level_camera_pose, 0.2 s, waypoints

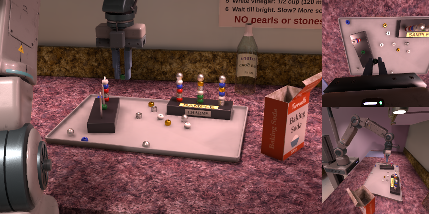R -98 362 1080, 0 100 -1, 99 0 -16, 15. Base. Camera 494, 0 39 92, 100 1 0
R476591520500600499599500484015 B500500500

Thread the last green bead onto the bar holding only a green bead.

R466588523500600500599500484011
